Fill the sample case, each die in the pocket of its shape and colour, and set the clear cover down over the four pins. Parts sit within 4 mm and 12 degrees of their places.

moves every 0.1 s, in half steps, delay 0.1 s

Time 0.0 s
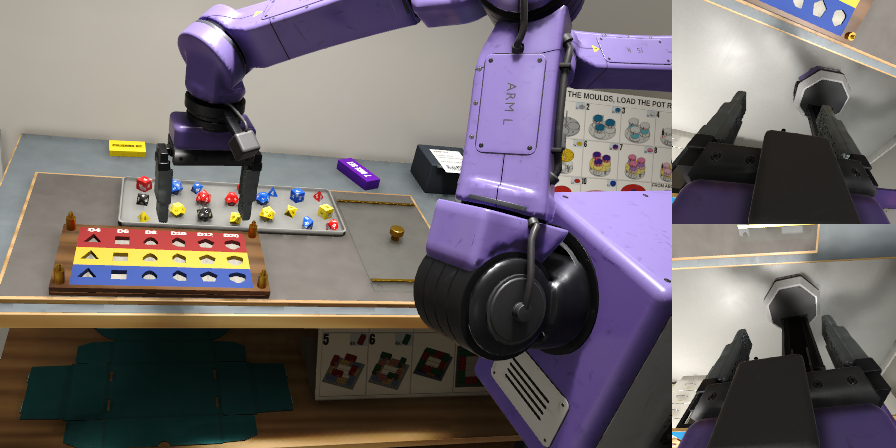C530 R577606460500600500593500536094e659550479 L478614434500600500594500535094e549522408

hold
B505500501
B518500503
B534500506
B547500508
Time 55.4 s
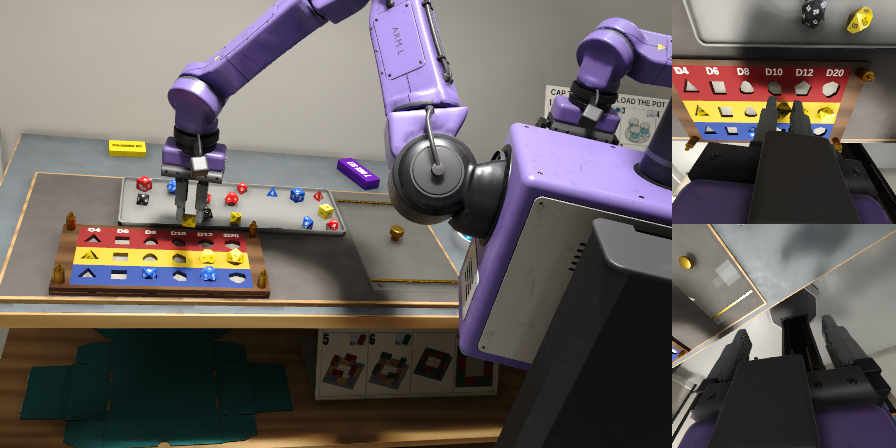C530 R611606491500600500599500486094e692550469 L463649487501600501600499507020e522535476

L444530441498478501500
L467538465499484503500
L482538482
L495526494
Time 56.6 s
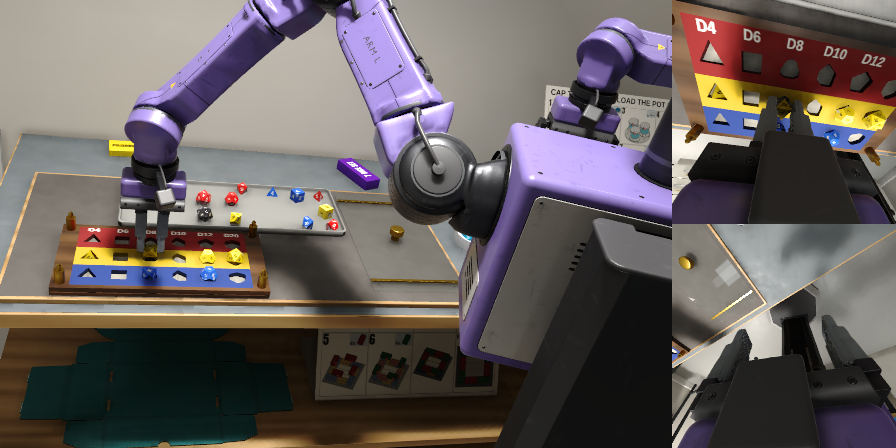C530 R611606491500600500599500486094e692550469 L453658475500600501598500521020e509541474

L502514499
L500512500
L500510500
hold
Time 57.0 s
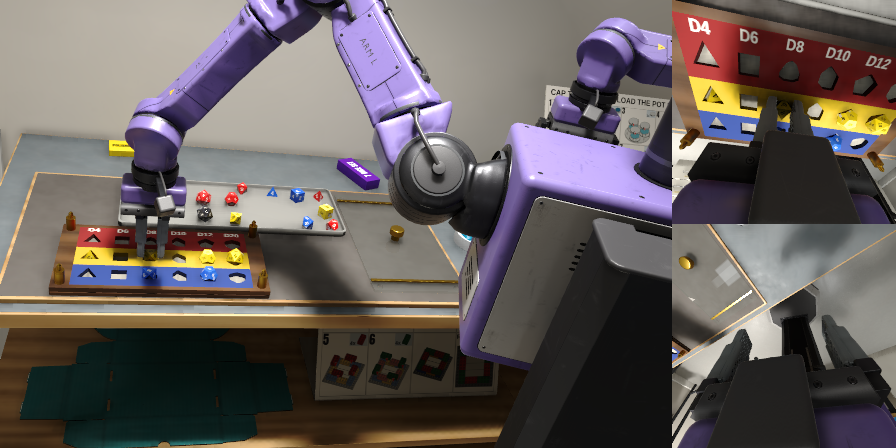C530 R611606491500600500599500486094e692550469 L453661475500600501598500521020e507542474

hold
hold
L502500499499500498510
L502500499499500498507
L500500500
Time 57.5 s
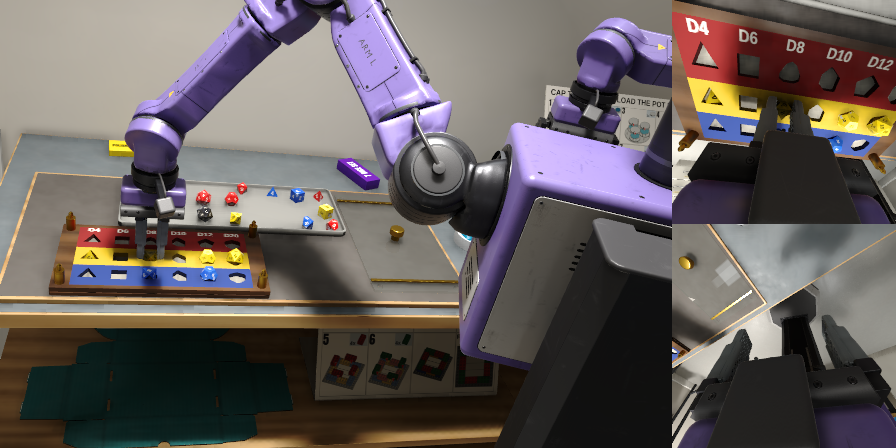C530 R611606491500600500599500486094e692550469 L453661475500600501598500521029e507542474

hold
L500498500
L500488500
L500474500
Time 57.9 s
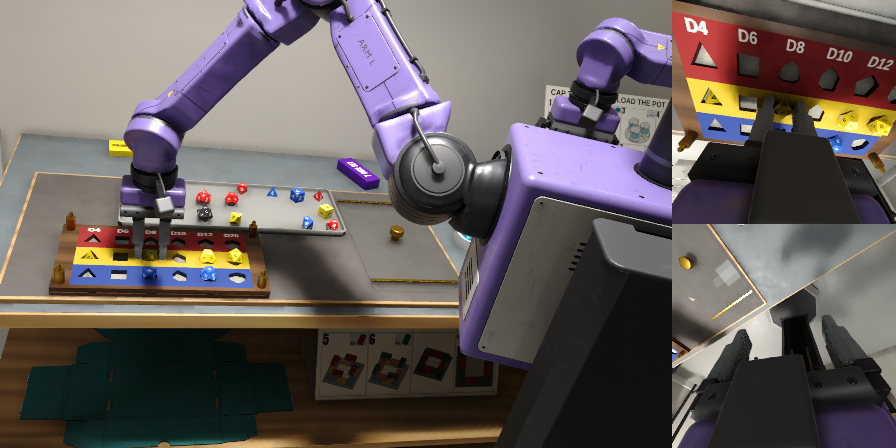C530 R611606491500600500599500486094e692550469 L453661475501600500598499521027e507543474

L499456507500496500500e529482506
L501444520500490500500
L500450549500478500500
L497464580500466500513
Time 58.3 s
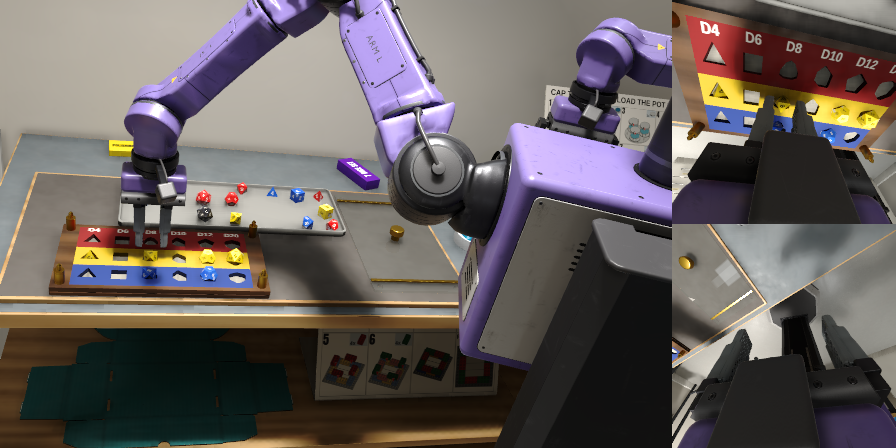C530 R611606491500600500599500486094e692550469 L453655477501600501597499523027e510540474

L494482610500458500500
L494492632500456500500
L493498644500454500500e521552552
L493500648500454500500e517560552
